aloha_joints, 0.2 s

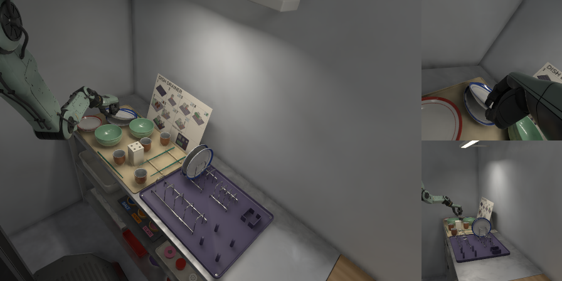R joints -57 20 61 -37 -42 51, 506 512 892, 20 9 -97, 88 41 22, 2, tips 19 46 147, 30 67 149, 7 67 148, -13 51 68. Torso joints 832. Base. Camera 60 -622 1729, 59 51 -63, 74 -65 16
[-0.988, 0.352, 1.061, -0.646, -0.731, 0.886, 0.02, 0.019, 0.046, 0.147, 0.030, 0.067, 0.149, 0.007, 0.067, 0.148, -0.013, 0.051, 0.068, 0.832, 0.000, 0.000, 0.000]

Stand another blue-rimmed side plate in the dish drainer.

[-0.970, 0.373, 1.161, -0.514, -0.859, 0.735, 0.00, 0.020, 0.057, 0.143, 0.029, 0.059, 0.147, 0.007, 0.064, 0.146, -0.013, 0.051, 0.067, 0.832, 0.000, 0.000, 0.001]
